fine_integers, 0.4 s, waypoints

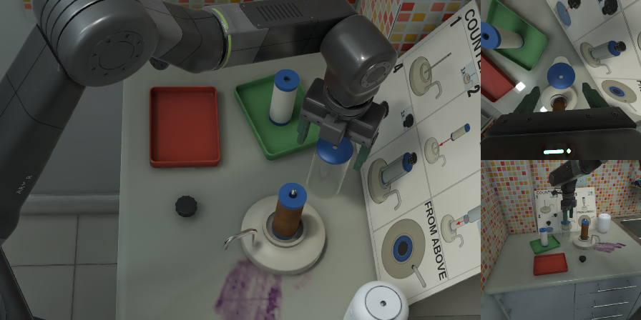R 672 -62 140, -1 0 -100, 54 -84 0, 85. Camera 181 -508 1122, 31 43 -85, 86 -50 6
67242,-6159,14007,-30125,-8865,85,8495

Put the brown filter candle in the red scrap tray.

60780,-9358,19007,-30176,-8712,103,6387
